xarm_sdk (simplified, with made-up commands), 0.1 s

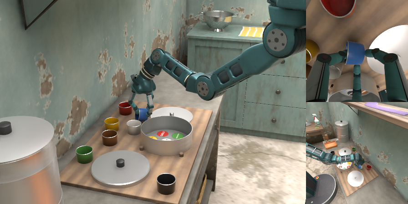R 643 -74 66, -1 0 -100, -81 -59 0, 40, tips 0 -27 153, 26 15 152, -25 14 152. Base. Camera -213 1035 758, 53 -73 -42, -81 -59 -1
arm.set_servo_cartesian([642.9, -73.9, 66.1, 179.9, 0.3, -54.1])
arm.set_gripper_position(229)
arm.move_thumb(0.0, -26.6, 152.8)
arm.move_index(25.7, 14.8, 152.1)
arm.move_middle(-24.5, 14.2, 152.5)
base.move(0.0, 0.0, 0.0)

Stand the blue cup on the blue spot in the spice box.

arm.set_servo_cartesian([642.9, -73.9, 66.2, 179.9, 0.3, -54.1])
arm.set_gripper_position(221)
arm.move_thumb(0.0, -27.4, 152.7)
arm.move_index(26.8, 15.2, 152.1)
arm.move_middle(-20.5, 12.1, 152.4)
base.move(-0.1, 0.0, 0.0)
